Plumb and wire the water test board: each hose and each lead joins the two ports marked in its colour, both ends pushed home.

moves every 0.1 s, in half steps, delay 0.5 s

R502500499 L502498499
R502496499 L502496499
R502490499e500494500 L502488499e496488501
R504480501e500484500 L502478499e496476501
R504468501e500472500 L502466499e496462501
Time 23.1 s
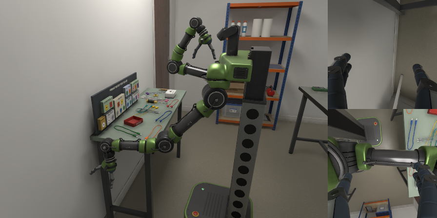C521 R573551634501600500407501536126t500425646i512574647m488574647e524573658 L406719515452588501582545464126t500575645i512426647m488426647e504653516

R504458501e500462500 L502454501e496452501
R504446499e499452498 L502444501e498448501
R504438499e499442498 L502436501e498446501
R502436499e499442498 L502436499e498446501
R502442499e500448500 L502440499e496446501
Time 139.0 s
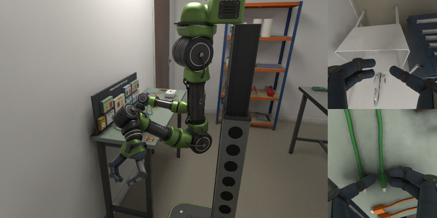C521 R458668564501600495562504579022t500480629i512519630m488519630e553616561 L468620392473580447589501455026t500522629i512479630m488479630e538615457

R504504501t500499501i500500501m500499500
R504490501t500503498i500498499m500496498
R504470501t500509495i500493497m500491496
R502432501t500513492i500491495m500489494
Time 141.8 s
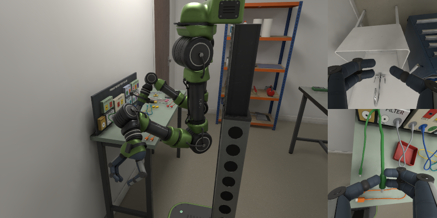C521 R458627565456584531507468595006t500488627i512511630m488511630e559616560 L467620392473580447589500455026t500522629i512479630m488479630e538615457

R495472504557436510500
R492472502557436508500
R492472502558436506500
R493472504557438502500
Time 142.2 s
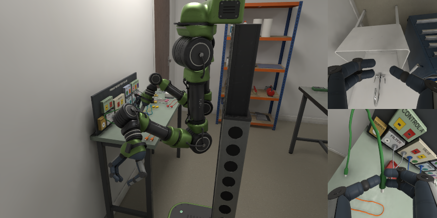C521 R457621565434567535478439576006t500488627i512511630m488511630e565616560 L468620392473580447589501455026t500522629i512479630m488479630e538615457

R493472504558440499500
R493470504558440497500
R493470504557442495500
R493470504558442493500
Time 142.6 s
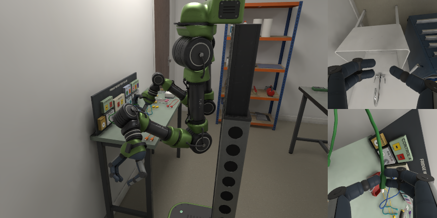C521 R456616566419552526459417539006t500489627i512511630m488511630e568615561 L468620392473580447589501455026t500522629i512479630m488479630e538615457

R493472504557444489500
R495470504557446487500
R495470504556446485500
R497468503557448483500
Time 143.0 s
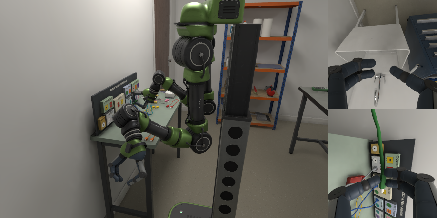C521 R454612566413547514453412499006t500489627i512511630m488511630e568615561 L468620392473580447589501455026t500522629i512479630m488479630e538615457

R497468503557448481500
R499468502554452480500
R501478502537468485500
R502488499519484492500
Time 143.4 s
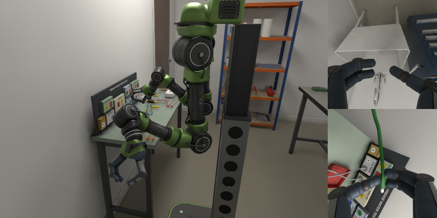C521 R452606567414550499457425449006t500489627i512511630m488511630e562616560 L468620392473580447589501455026t500522629i512479630m488479630e538615457

hold
hold
hold
hold
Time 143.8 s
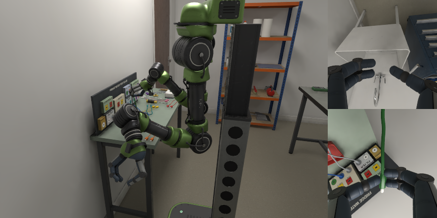C521 R452602567420560493468448421006t500489627i512511630m488511630e556616560 L467620392473580447589501455026t500522629i512479630m488479630e538615457

hold
hold
hold
hold
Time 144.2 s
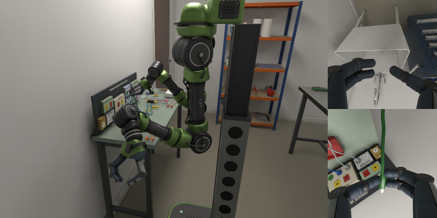C521 R452601567422562493470453417006t500489627i512511630m488511630e554616560 L468620392473580447589501455026t500522629i512479630m488479630e538615457

R501486502519484492500
R501474502537468483500
R498464501551458474500
R498462501554456471500
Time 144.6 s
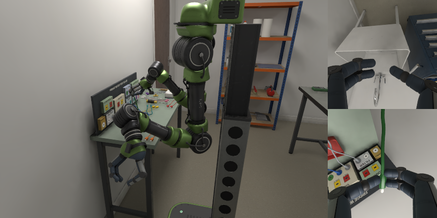C521 R452601567422562493470452417006t500489627i512511630m488511630e554616560 L467620392473580447589500455026t500522629i512479630m488479630e538615457

R498460501553458467500
R501456502552460466500
R498450501552462464500
R494440502548466467500
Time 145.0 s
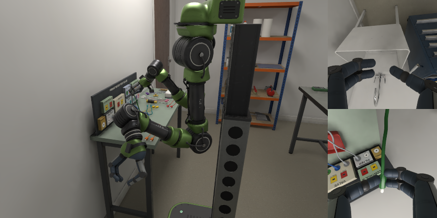C521 R452599567426567492478465409006t500489627i512511630m488511630e551616560 L468620392473580447589501455026t500522629i512479630m488479630e538615457

R476420503541472475500
R458398506531482486500
R436378511519490501500
R424370519508498512500
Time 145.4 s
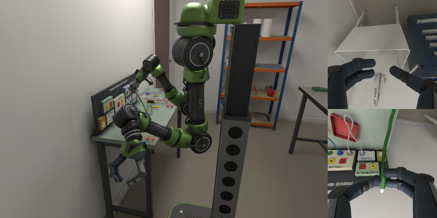C521 R451592567442581499499498400006t500489627i512511630m488511630e538614558 L467620392473580447589501455026t500522629i512479630m488479630e538615457

R429370542501506518500
R443376569499512519500
R469398605499518517500
R492422634500522515500
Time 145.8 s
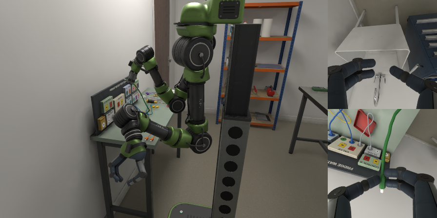C521 R446578568453587511515520403006t500489627i512511630m488511630e520609553 L468620392473580447589501455026t500522629i512479630m488479630e538615457

R514448652499522511500
R529464660498520507500
R542476661497518505500
R548482659497514505500
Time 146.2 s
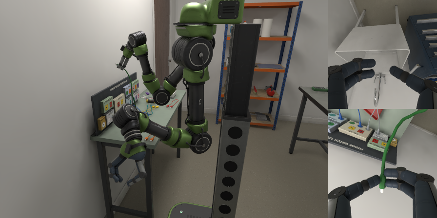C521 R434556576445583514510523403006t500489627i512511630m488511630e498596553 L467621392473580447589501455026t500522629i512479630m488479630e538615457

R555486657497510505500
R561486655495504504500
R572486650495496506500
R582486642493490506500
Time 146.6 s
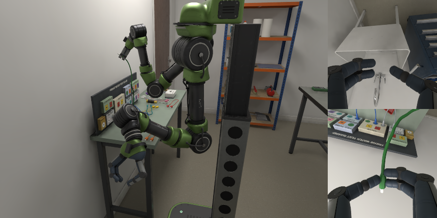C521 R436547605443580520495522402006t500489627i512511630m488511630e490589572 L467620392473580447589501455026t500522629i512479630m488479630e539615457

R594486618495482510500
R604488588497478511500
R619490533507478517500
R625492485514482519500
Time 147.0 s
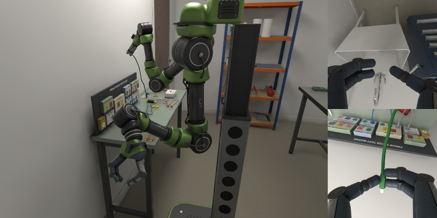C521 R445544632442579520492518402006t500489627i512511630m488511630e496587593 L467620392473580447589501455026t500522629i512479630m488479630e539615457

R607494466515484516500
R579494470511486509500
R543496485
R519498494502496501500
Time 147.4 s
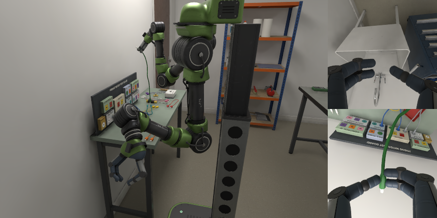C521 R462543649435575512502517401006t500489627i512511630m488511630e511587611 L468620393473580447589501455026t500522629i512479630m488479630e539615457

hold
hold
R503498497
hold
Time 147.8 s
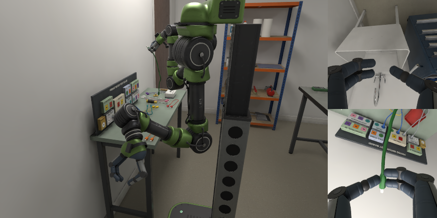C521 R477542645429569512508524403006t500489627i512511630m488511630e522592613 L468620392473580447589501455026t500522629i512479630m488479630e538615457

hold
hold
R503498497
hold
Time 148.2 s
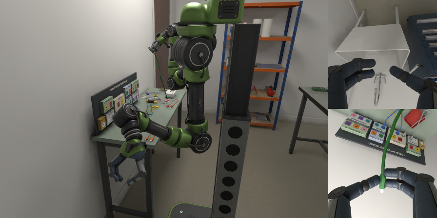C521 R478542645428569511508525403006t500489627i512511630m488511630e524593613 L467620392473580447589500455026t500522629i512479630m488479630e538615457

hold
hold
hold
hold
